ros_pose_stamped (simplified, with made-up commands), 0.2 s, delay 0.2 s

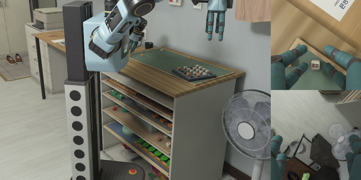R 493 -240 397, 0 0 -100, 0 100 0, 112, tips 19 -66 131, 19 66 131, -19 66 131, -19 -66 131. L 10 752 43, -36 5 -93, 17 99 -1, 28, tips 19 22 131, 19 -22 131, -19 -22 131, -19 22 131. Base. Camera 377 -1387 636, -14 91 -39, 99 15 1
right_pose: {position: {x: 0.4928, y: -0.2397, z: 0.3969}, orientation: {x: 0.000, y: -1.000, z: 0.000, w: 0.001}}
right_gripper: {position: 0.1117}
right_thumb: {thumb_x: 0.0186, thumb_y: -0.0658, thumb_z: 0.1312}
right_index: {index_x: 0.0186, index_y: 0.0657, index_z: 0.1312}
right_middle: {middle_x: -0.0186, middle_y: 0.0657, middle_z: 0.1312}
right_ring: {ring_x: -0.0186, ring_y: -0.0657, ring_z: 0.1312}
left_pose: {position: {x: 0.0099, y: 0.7523, z: 0.0431}, orientation: {x: -0.084, y: -0.979, z: -0.011, w: 0.183}}
left_gripper: {position: 0.0280}
left_thumb: {thumb_x: 0.0186, thumb_y: 0.0218, thumb_z: 0.1313}
left_index: {index_x: 0.0186, index_y: -0.0224, index_z: 0.1312}
left_middle: {middle_x: -0.0186, middle_y: -0.0221, middle_z: 0.1309}
left_ring: {ring_x: -0.0186, ring_y: 0.0222, ring_z: 0.1311}
base: {forward: 0.0000, left: 0.0000, turn_left: 0.000}

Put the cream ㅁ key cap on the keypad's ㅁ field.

right_pose: {position: {x: 0.4926, y: -0.2399, z: 0.3971}, orientation: {x: 0.000, y: -1.000, z: 0.000, w: 0.001}}
left_pose: {position: {x: 0.0104, y: 0.7524, z: 0.0313}, orientation: {x: -0.084, y: -0.980, z: -0.015, w: 0.181}}
left_gripper: {position: 0.0282}
left_thumb: {thumb_x: 0.0186, thumb_y: 0.0217, thumb_z: 0.1313}
left_index: {index_x: 0.0186, index_y: -0.0232, index_z: 0.1315}
left_middle: {middle_x: -0.0186, middle_y: -0.0226, middle_z: 0.1309}
left_ring: {ring_x: -0.0186, ring_y: 0.0224, ring_z: 0.1312}
